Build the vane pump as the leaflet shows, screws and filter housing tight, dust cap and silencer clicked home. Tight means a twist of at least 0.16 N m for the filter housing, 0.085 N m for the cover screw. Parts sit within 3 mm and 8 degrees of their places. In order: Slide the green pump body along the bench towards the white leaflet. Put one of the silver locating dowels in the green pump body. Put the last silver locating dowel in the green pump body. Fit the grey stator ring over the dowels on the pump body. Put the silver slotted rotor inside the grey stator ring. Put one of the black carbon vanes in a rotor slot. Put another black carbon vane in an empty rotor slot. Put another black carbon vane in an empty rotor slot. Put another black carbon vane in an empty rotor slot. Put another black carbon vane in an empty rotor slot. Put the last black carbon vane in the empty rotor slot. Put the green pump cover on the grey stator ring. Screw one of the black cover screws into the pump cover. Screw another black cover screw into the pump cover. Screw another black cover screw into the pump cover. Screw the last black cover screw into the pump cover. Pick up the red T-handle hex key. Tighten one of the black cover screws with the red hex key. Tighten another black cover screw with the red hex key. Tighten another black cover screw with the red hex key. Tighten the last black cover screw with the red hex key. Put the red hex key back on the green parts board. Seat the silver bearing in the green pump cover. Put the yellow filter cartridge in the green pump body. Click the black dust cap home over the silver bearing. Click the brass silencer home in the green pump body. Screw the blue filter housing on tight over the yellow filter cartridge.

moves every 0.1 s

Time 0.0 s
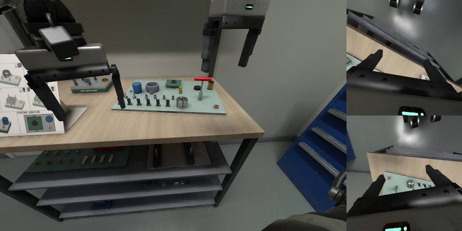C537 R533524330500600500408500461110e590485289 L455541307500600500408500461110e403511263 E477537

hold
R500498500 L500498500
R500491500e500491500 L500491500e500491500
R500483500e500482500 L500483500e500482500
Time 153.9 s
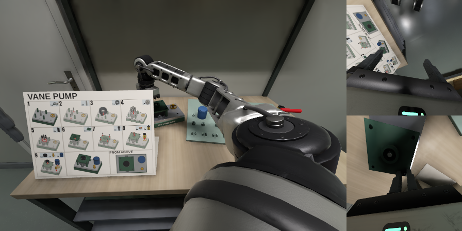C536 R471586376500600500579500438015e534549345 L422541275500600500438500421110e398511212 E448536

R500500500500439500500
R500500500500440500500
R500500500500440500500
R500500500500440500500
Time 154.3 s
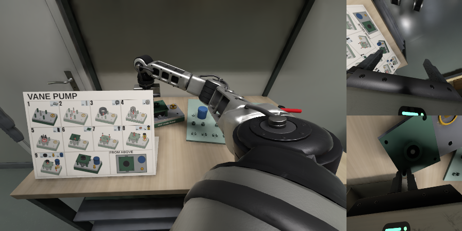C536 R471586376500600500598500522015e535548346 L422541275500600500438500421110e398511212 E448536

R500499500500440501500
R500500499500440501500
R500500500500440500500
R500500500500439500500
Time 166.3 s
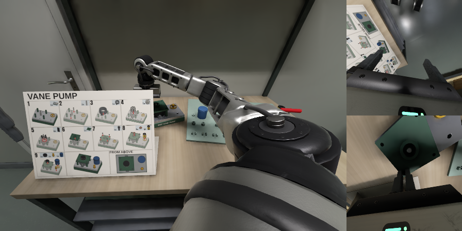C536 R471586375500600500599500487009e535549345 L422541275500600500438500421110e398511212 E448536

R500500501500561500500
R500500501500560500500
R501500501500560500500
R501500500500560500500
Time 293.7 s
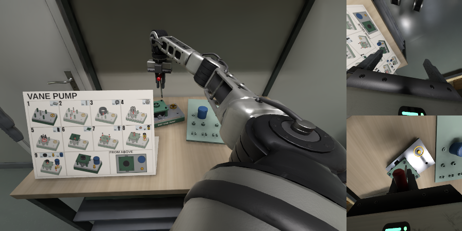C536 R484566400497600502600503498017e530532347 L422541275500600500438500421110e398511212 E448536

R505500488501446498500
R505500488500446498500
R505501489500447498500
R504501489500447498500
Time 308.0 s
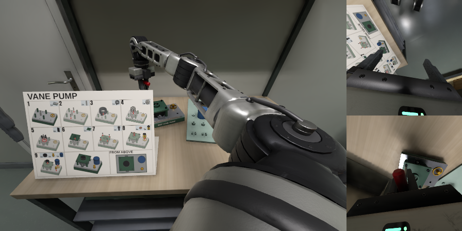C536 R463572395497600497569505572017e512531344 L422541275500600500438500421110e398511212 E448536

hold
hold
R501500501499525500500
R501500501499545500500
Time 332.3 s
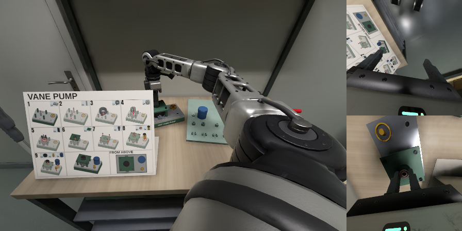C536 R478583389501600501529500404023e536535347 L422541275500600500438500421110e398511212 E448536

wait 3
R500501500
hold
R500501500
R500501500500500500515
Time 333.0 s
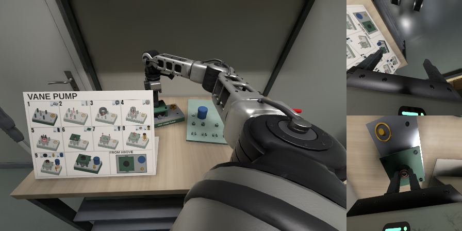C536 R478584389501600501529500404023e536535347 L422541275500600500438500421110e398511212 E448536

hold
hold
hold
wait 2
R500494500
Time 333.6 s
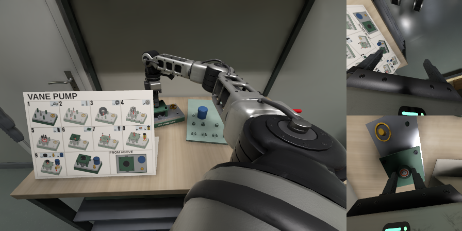C536 R478584389501600500529500404038e536535347 L422541275500600500438500421110e398511212 E448536

R503488499500498500500
R516486497500489500500
R533488494500478500500
R549491492500469500500
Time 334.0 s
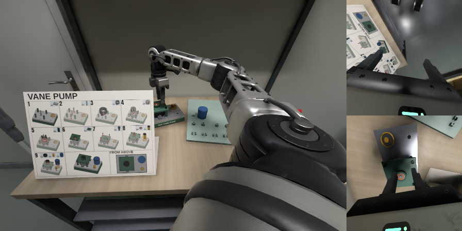C536 R487578387501600501550501413038e543534346 L422541275500600500438500421110e398511212 E448536

R558494490499464500516
R562497489499462500500
R563498489499462500500
R563499489499461500500
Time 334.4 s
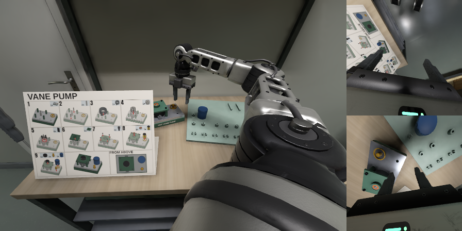C536 R513577382500600501588500452054e566534338 L422541275500600500438500421110e398511212 E448536

R562499489500461499500
R562500489500461499500
R560500489499462500500e537502469
R551499491499468500500e529504473
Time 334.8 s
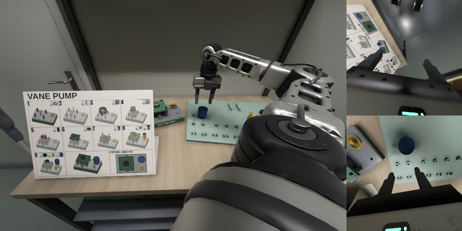C536 R539576377500600500600500506054e584533325 L422541275500600500438500421110e398511212 E448536

R539499493500476500500e521503479
R521500496500486499500e510500489
R507501499e503501497
hold
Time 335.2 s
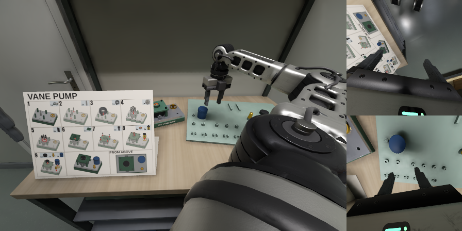C536 R547576376500600501597499523054e590534319 L422541275500600500438500421110e398511212 E448536

hold
R500499500
hold
R500500500
hold
B500500501
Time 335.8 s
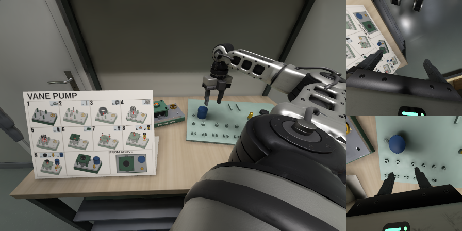C536 R547576376501600501597499522054e589535319 L422541275500600500438500421110e398511212 E448536

B500500507
B500500517
B500500530
R498500500 L499500499 B500500542
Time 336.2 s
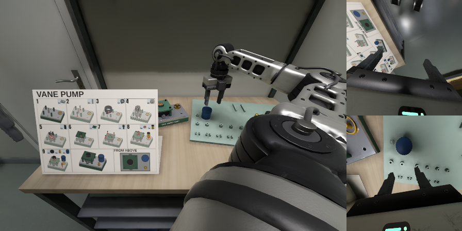C536 R547576376501600500597499522054e589535319 L422541275500600500438500421110e398511212 E448536

B500500553
B500500562
B500500569
R499500500 B500500574
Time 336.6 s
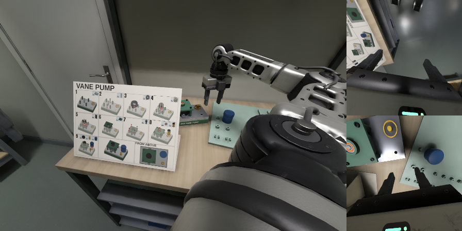C536 R546576376501600500597499522054e589535319 L422541275500600500438500421110e398511212 E448536

B500500577
B500500578
L500500499 B500500578
B500500575
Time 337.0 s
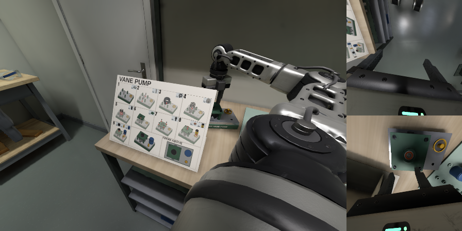C536 R546576376501600500597499522054e589535320 L422541275500600500438500421110e398511212 E448536

B500500569
B500500561
R501500500 B500500553
L500500501 B500500543
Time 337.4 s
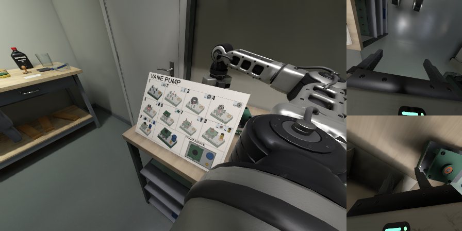C536 R546576376501600500597499522054e589535320 L422541275500600500438500421110e398511212 E448536

B500500531
R501500500 B500500518
L501500501 B499500507
R502500500 B492500501
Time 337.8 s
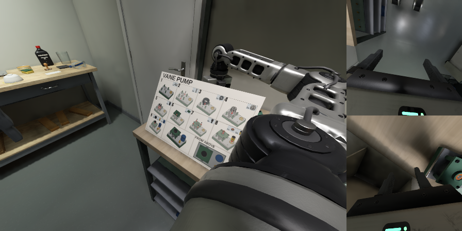C536 R547576376501600500597499522054e589535319 L422541275500600500438500421110e398511212 E448536

B481500499
R502499499500500501500 B469500499
B459500500
B449500500
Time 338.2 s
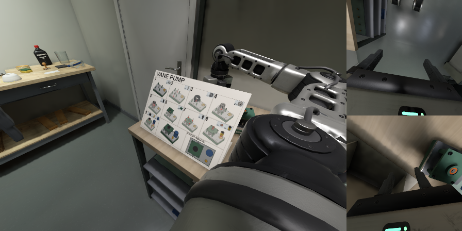C536 R547576376500600500597500522054e590535319 L422541275500600500438500421110e398511212 E448536

B442500500
B437500499
B434500499
B433500499
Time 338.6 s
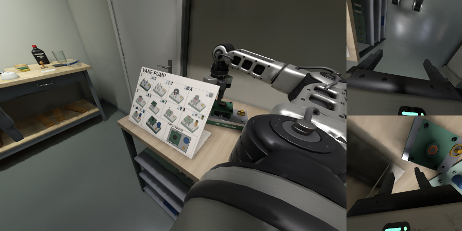C536 R547576376500600500597500523054e590535319 L422541275500600500438500421110e398511212 E448536

B434500500
B438500500
B444500499
B452500499
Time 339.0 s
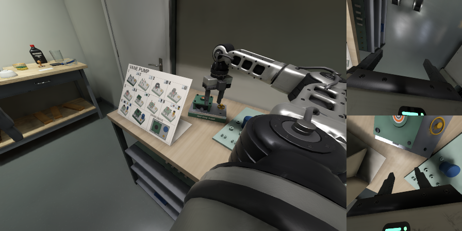C536 R547576376500600500597500523054e589535319 L422541275500600500438500421110e397511212 E448536

B461500500
B471500500
B483500500
B494500497
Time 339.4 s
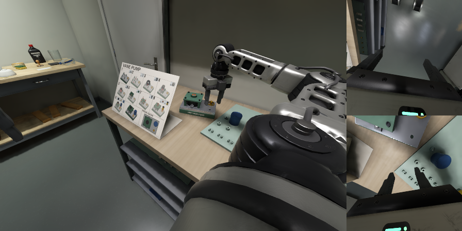C536 R547576376500600501597500523054e589535320 L422541275500600500438500421110e397511212 E448536

B500500486
B501500468
R502500500 L502500501 B500500453
R503500499 B499500448
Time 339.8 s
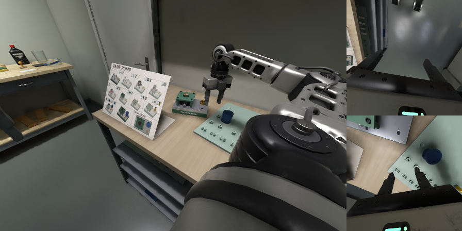C536 R547576376500600500597500522054e590535319 L422541275500600500438500421110e398511212 E448536

B499500454
B499500469
R499500500 L499500499
R498500500 L499500499
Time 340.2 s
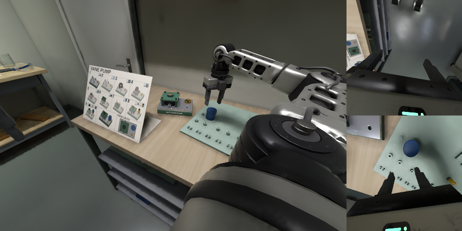C536 R547576376500600500597500523054e590535319 L422541276500600500438500421110e398511212 E448536

hold
hold
hold
R516502494500506500500
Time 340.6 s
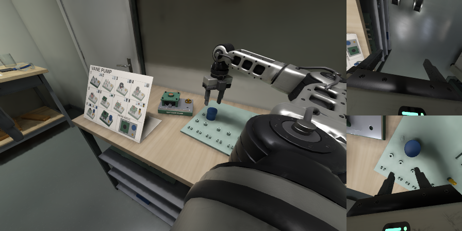C536 R547576376500600500597500523054e590535319 L422541275500600500438500421110e398511212 E448536

R534504488500513500500
R551506482500519500500
R559507480500522500500e525503459
R562508478500524500500e520506457
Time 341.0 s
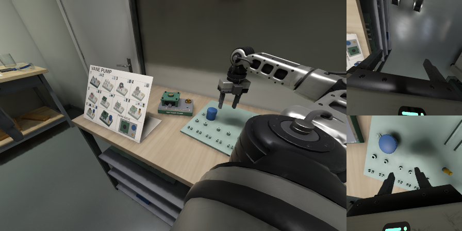C536 R566578369500600500600500498054e598535306 L422541275500600500438500421110e398511212 E448536

R563508478500524500500e517505459
R563508478500524500500e513504462
R563508478500524500500
R562508478500524500500
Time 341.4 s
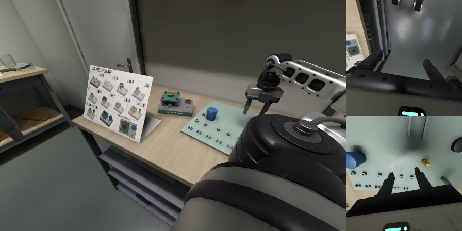C536 R592582360500600501593501463054e604537289 L422541275500600500438500421110e398511212 E448536

R563508478499524500500e505500474
R563508478499524500500e503502481
R562507478500524499500e502504485
R562507478500524499500e501503490
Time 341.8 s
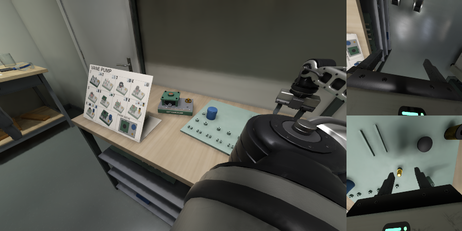C536 R619585350499600500574500433054e606537279 L422540275500600500438500422110e398511212 E448536

R563508478500524499500
R563509479500524500500
R561508479500523499500
R552506482500519499500
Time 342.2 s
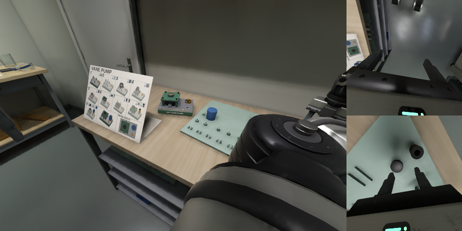C536 R646589340499600500546500411054e606537281 L422541275500600500438500421110e398511212 E448536

R540504487500515499500
R522503494500508499500
R508501499
R500500501500500499500
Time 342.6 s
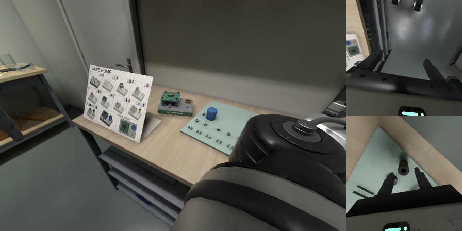C536 R657590336499600500533500406054e605537286 L422541275500600500438500421110e398511212 E448536

hold
R500500501
hold
hold
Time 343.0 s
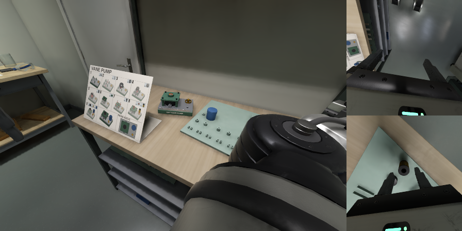C536 R657590337500600500533500405054e605537286 L422541275500600500438500421110e398511212 E448536

hold
R499510500
R498520501
R499523501
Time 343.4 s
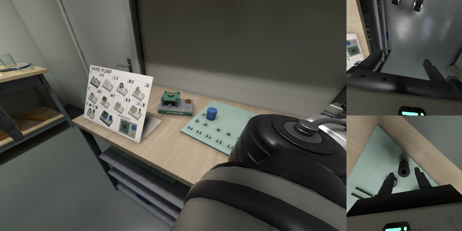C536 R656594337500600500533500406054e605539286 L422541275500600500438500421110e398511212 E448536

R500518500
R500510500
R500504500
hold
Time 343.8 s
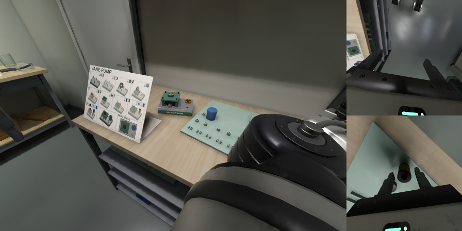C536 R656599337500600500533500406054e605541286 L422541275500600500438500421110e398511212 E448536

hold
R500500500500500500460
R500500500500500500460
R500500500500500500460
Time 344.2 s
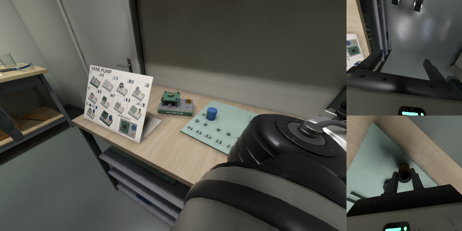C536 R656600337500600500533500406032e605541286 L422541275500600500438500421110e398511212 E448536

R500500500500500500490
R500500500500500500490
R500500500500500500490
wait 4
R500493500
R497486501
R485483507e502497492
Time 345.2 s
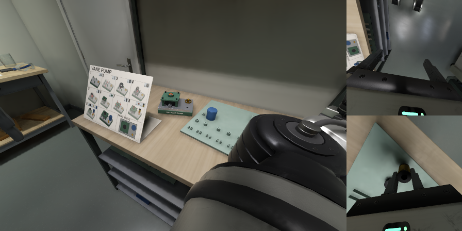C536 R655596337500600500533500406032e605540286 L422541275500600500438500421110e398511212 E448536

R472483515
R459485522
R449487526
R445489528500501501500
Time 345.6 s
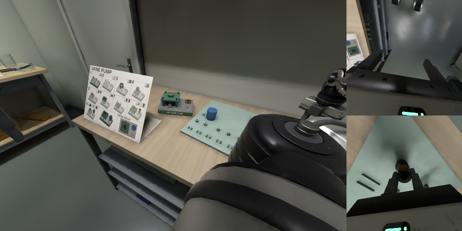C536 R637590347501600500533500405032e606539282 L422541275500600500438500421110e398511212 E448536

R445490529e499499509
R445491529500501501500e498501515
R445491529500501500500e497500519
R444491529e495500522
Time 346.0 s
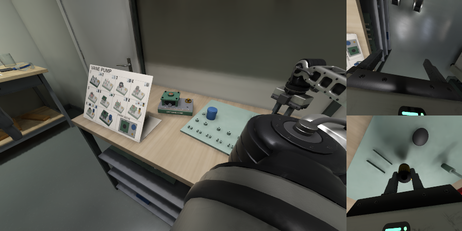C536 R614585359501600500531500405032e605537287 L422540275500600500438500421110e398510212 E448536

R444491529e493500527
R445491529500501501500
R446492528
R445492529e486497535
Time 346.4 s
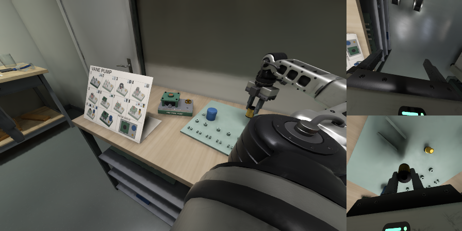C536 R590582372500600500530500405032e601537299 L422542275500600500438500421110e398511212 E448536

R445492529500501500500e483498536
R445491529e479498538
R445491529e476497537
R445491529e472497538
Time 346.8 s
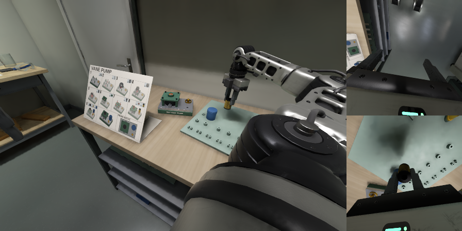C536 R567578384500600499529499404032e592536315 L422541275500600500438500421110e398511212 E448536

R446492528501501500500
R445492528
R445491529
R445491529500501500500
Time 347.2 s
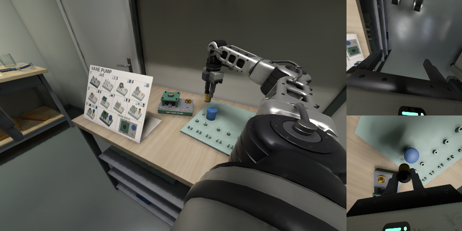C536 R543574396500600500528500404032e577534331 L422541275500600500438500421110e398511212 E448536

R445492529
R445492528
R447491528
R455492524501501500500
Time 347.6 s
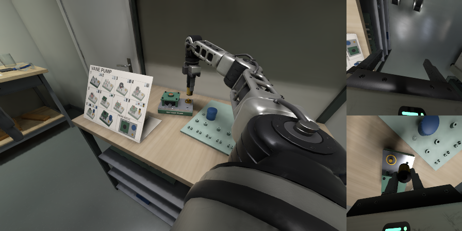C536 R521571408500600499527499404032e553532344 L422541275500600500438500421110e398511212 E448536

R466494518
R482497510
R495499504
hold
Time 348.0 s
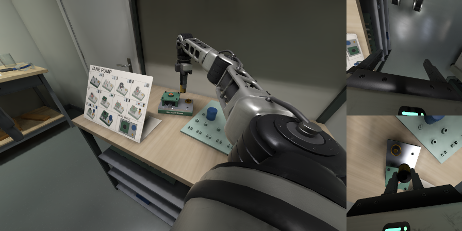C536 R514570412501600500526500404032e540530346 L422541275500600500438500421110e398511212 E448536

hold
hold
B500500502
R500500500 B500500511
B500500528
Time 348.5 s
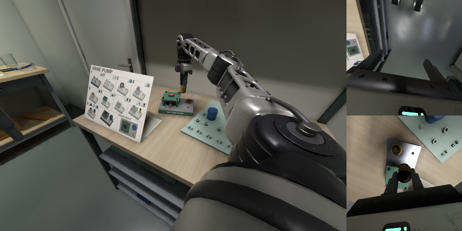C536 R514570412500600500526500404032e540530346 L422541275500600500438500421110e398511212 E448536

R498499500 L499500499 B500500545
R497499500 B500500553
L499500499 B500500549
B500500535
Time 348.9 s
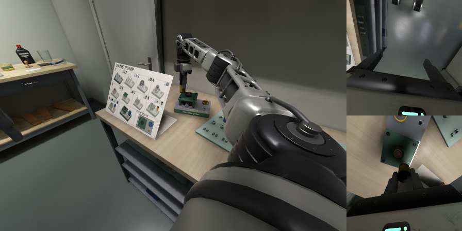C536 R514570412501600500526500404032e539529346 L422541275500600500438500421110e398511212 E448536

B501500516
R503500500 L501500501 B509500502
B524500498
L499501502 B540500499
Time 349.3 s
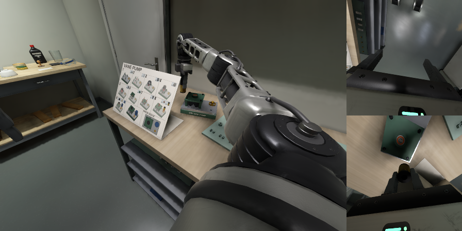C536 R514569412500600500526500404032e539530347 L422541275500600500438500421110e397511213 E448536

B549500500
B550500500
B542500500
B527500500
